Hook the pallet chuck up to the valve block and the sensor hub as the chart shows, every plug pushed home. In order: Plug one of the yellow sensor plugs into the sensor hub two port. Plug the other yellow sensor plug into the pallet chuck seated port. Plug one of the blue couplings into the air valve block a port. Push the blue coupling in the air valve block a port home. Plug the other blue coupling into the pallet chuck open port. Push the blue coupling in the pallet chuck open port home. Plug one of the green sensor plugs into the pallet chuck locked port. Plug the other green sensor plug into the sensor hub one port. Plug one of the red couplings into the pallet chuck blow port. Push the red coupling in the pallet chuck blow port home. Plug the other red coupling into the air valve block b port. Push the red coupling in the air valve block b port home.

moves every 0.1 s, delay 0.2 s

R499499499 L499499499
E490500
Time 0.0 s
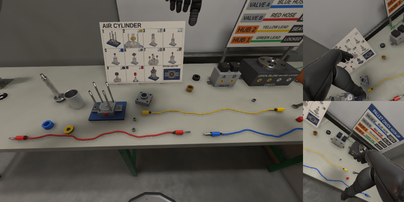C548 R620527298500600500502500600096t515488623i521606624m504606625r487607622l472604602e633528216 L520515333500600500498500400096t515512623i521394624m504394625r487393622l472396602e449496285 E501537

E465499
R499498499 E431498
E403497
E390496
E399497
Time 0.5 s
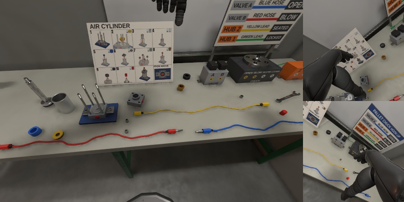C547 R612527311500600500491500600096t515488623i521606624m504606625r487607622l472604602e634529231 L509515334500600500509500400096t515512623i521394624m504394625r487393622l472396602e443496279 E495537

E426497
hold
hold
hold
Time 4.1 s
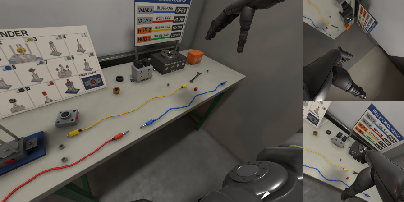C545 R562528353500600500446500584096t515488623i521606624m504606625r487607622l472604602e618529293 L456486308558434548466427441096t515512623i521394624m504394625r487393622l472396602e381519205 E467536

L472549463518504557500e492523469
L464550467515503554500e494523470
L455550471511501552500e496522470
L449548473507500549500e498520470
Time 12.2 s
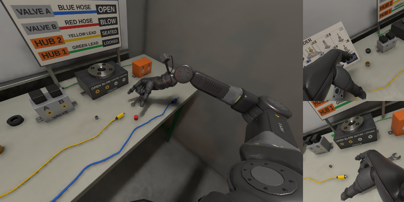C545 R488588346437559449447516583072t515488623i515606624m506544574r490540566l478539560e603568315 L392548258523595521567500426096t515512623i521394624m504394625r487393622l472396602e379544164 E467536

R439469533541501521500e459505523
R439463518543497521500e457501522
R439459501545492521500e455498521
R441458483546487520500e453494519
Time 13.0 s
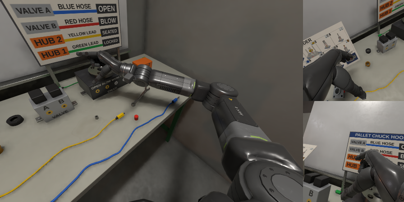C545 R440564355410542493458415531072t515488623i515606624m506544574r490540566l478539560e571569332 L392548257523595521567500426096t515512623i521394624m504394625r487393622l472396602e380544164 E467536

R473500421544467510500
R483512419543464506500
R495522423542461503500
R506530431540460499500
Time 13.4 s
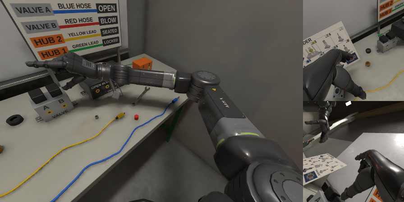C545 R426561326409536478474411463072t515488623i515606624m506544574r490540566l478539560e553561336 L392548257523595521567500426096t515512623i521394624m504394625r487393622l472396602e380544164 E467536

R517537443538459495500
R525540458537461492500
R532540474535462489500e464463488
R536538489534464486500e466462485
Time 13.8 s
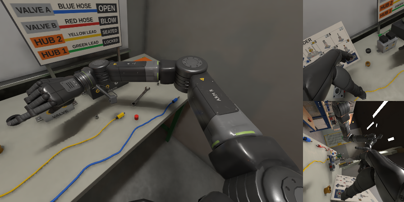C545 R429574300428555458506444417072t515488623i515606624m506544574r490540566l478539560e537550335 L392548257523595521567500426096t515512623i521394624m504394625r487393622l472396602e380544164 E467536

R538531503532467483500
R538525515531471481500
R537516524529474481500
R535507530527478481500
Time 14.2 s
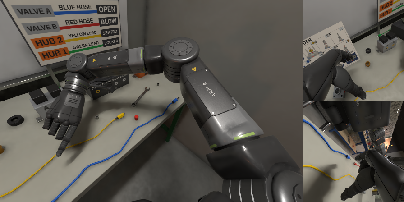C545 R444590297461584462541479411072t515488623i515606624m506544574r490540566l478539560e524537330 L392548258523595521567500426096t515512623i521394624m504394625r487393622l472396602e380544164 E467536

R532499532525481481500
R529493532523484481500
R525488530521487482500
R521484527519490484500
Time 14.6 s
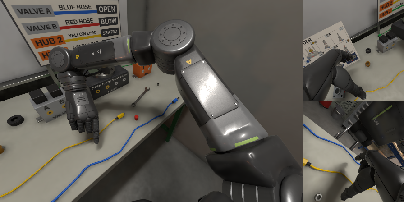C545 R458594309492599488562496422072t515488623i515606624m506544574r490540566l478539560e517527324 L392548258523595521567500426096t515512623i521394624m504394625r487393622l472396602e380544164 E467536

R517483523517492486500e488483484
R514484519514494488500
R512485515511495490500
R509488511508497493500
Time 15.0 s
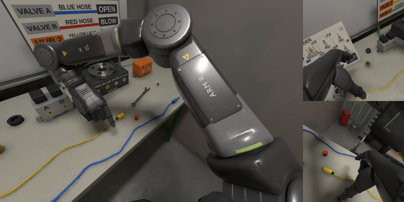C545 R466588320512598513572500430072t515488623i515606624m506544574r490540566l478539560e512520319 L392548258523595521567500426096t515512623i521394624m504394625r487393622l472396602e380544164 E467536

R506492507505498496500
R503496504
R502498501501500499500
hold
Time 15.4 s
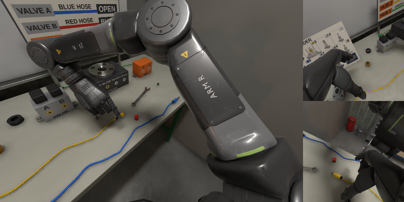C545 R469584325520595523574500433072t515488623i515606624m506544574r490540566l478539560e510517316 L392548258523595521567500426096t515512623i521394624m504394625r487393622l472396602e380544165 E467536

hold
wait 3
R502498499
hold
hold
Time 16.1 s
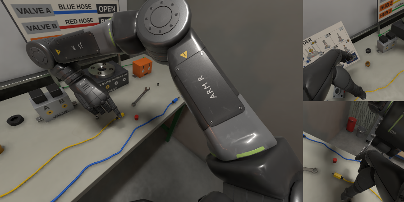C545 R469584325521595523574500433072t515488623i515606624m506544574r490540566l478539560e509517315 L392548258523595521567500426096t515512623i521394624m504394625r487393622l472396602e380544164 E467536

hold
R502510500t500503501i500497501
R502520500t500508502i500492502
R502526500t500511501i500489501
R501523500t500512501i500487499
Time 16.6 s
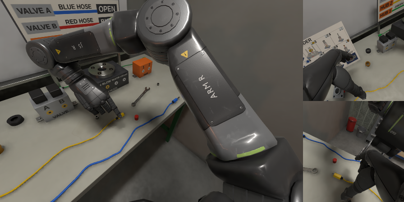C545 R469584325521595523574500433071t515488623i515605624m506544574r490540566l478539560e509517316 L392548258523595521567500426096t515512623i521394624m504394625r487393622l472396602e380544165 E467536

R501514499t500509497i500489493
Rt500509492i500488485
Rt500511485i501489485
Rt500510485i501490490
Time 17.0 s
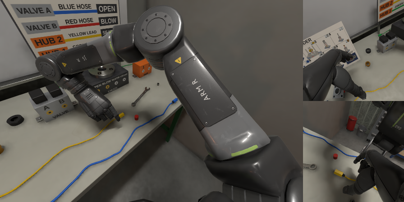C545 R470593325521595523574500433048t515503624i515588623m506544574r490540566l478539560e508521317 L392548258523595521567500426096t515512623i521394624m504394625r487393622l472396602e380544164 E467536

Rt501511490i501491497
Rt501507496i500500499
Rt501507498i501496498m500500498r500501499l501500498
Rt500500499i500497500m501500500r500501500l501500499
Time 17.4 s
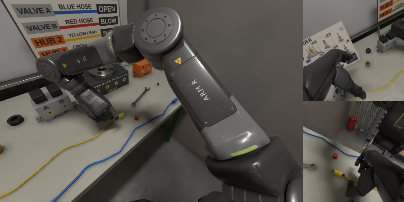C545 R470594325521595523574500433026t516517608i516573608m506544574r490540566l478539560e508521317 L392548258523595521567500426096t515512623i521394624m504394625r487393622l472396602e380544165 E467536

Rt500502500
Ri500499501m500500501l500500501
Rt500502500
Rt500505499i501494498m500500499r500500499l500500499
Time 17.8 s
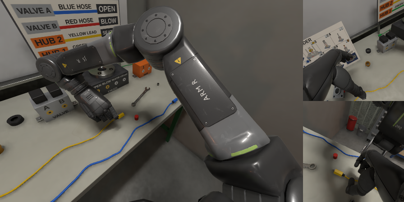C545 R470594325521595523574500433020t517521606i517570608m507543574r490541566l479539559e508521317 L392548258523595521567500426096t515512623i521394624m504394625r487393622l472396602e380544164 E467536

Rt501511496i502488495m500500497r500500497l500500497
Rt501500500i500501500m500500501r500499500l500500501
Rt500496501i499506502m500500501l500500501
Rr500500502
